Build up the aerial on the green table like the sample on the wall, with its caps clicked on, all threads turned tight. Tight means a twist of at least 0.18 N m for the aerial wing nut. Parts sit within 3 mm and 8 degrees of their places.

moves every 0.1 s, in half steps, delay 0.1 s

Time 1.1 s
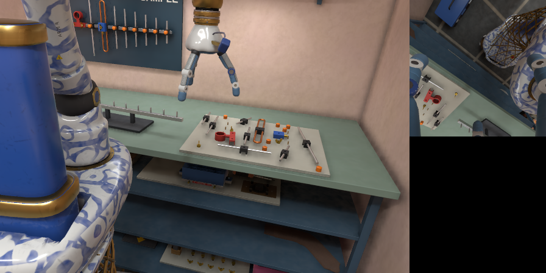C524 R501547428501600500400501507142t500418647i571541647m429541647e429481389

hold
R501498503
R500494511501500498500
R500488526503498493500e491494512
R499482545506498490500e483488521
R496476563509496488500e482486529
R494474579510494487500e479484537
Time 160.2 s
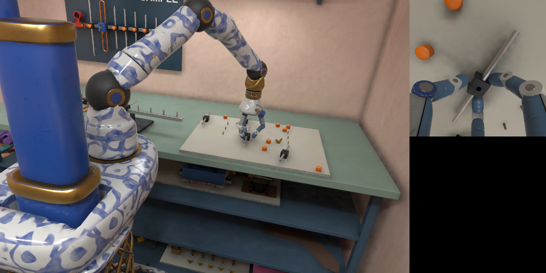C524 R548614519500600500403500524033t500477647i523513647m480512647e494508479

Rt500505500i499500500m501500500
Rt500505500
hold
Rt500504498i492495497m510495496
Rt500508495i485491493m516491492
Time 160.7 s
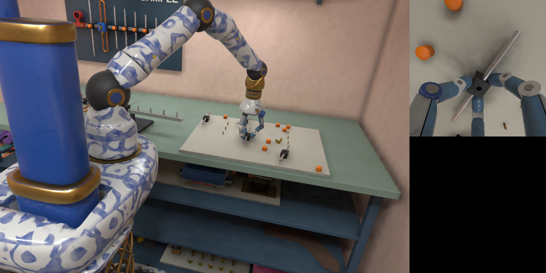C524 R548614519500600500403500524028t500482647i522513647m480512647e494508479

Rt500512493i481489490m520488489
Ri482491491m519489490
Ri482492492m518490491
hold
R500496500m518491491
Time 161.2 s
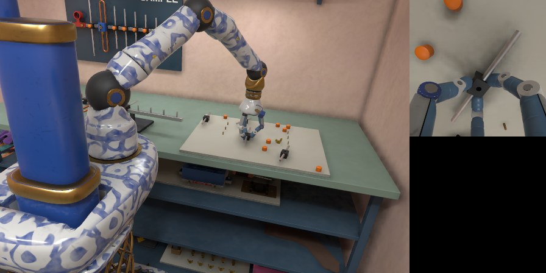C524 R548614519500600500403500524025t500483646i521511646m482510647e494508479

R500484500
R500466500
R493434501
R478408506
R444404512
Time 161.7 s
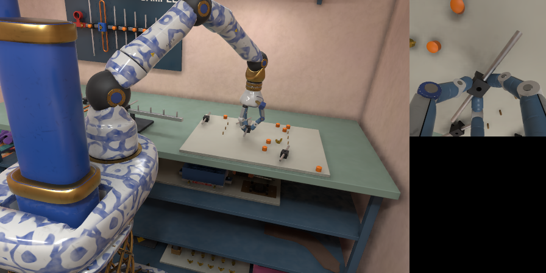C524 R547604520500600501403500524025t500483646i521511646m482510647e491504478

R410416520
R385440525498502499500
R370464530
R363482530497502501500
R359492530
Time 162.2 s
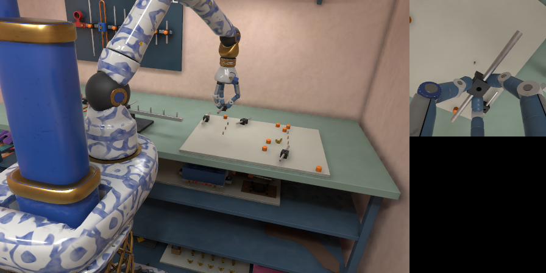C524 R519587526501600501403501525025t500483646i521511646m482510647e472488473

R359498530499502502500
R361500531499502502500
R361500531499502502500
R361500531499502502500
R363500531499502502500
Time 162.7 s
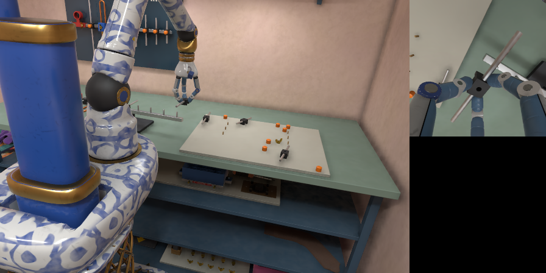C524 R481586535501600500404501528025t500483646i521511646m482510647e456481471

R361500531499502502500
R368500529499502502500
R377500527499502502500
R401500523499502502500t500511495i482493492m519491490
R422500516e470504516
